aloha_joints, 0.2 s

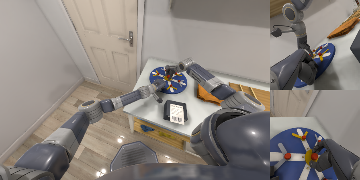R joints 65 70 -87 74 58 -54 21, 587 -413 36, -1 0 -100, 99 -15 -1, 28, tips 15 25 125, 24 68 126, 7 68 125, -10 41 64, -22 40 57. L joints -18 56 -76 52 17 -12 40, 490 -324 21, 25 -48 -84, -39 74 -54, 0, tips 21 -44 80, 17 -48 125, 6 -43 74, -10 -40 66, -22 -38 60. Torso joints 581. Base. Head -12 53. Camera 104 -16 584, 59 -12 -80, -21 -98 0
[-0.319, 0.973, -1.332, 0.914, 0.293, -0.205, 0.705, 0.00, 0.021, -0.044, 0.080, 0.017, -0.048, 0.125, 0.006, -0.043, 0.074, -0.010, -0.040, 0.066, -0.022, -0.038, 0.060, 1.138, 1.230, -1.511, 1.294, 1.005, -0.934, 0.374, 0.29, 0.015, 0.025, 0.125, 0.024, 0.068, 0.126, 0.007, 0.068, 0.125, -0.010, 0.041, 0.064, -0.022, 0.040, 0.057, 0.581, 0.000, 0.000, 0.000, -0.210, 0.926]

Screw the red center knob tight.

[-0.333, 0.969, -1.338, 0.886, 0.296, -0.201, 0.706, 0.00, 0.021, -0.044, 0.080, 0.018, -0.043, 0.123, 0.006, -0.043, 0.074, -0.010, -0.041, 0.066, -0.022, -0.038, 0.060, 1.136, 1.223, -1.448, 1.166, 1.343, -0.912, -0.228, 0.29, 0.015, 0.025, 0.125, 0.024, 0.068, 0.126, 0.007, 0.068, 0.125, -0.010, 0.041, 0.064, -0.022, 0.040, 0.058, 0.580, 0.000, 0.000, 0.000, -0.209, 0.926]
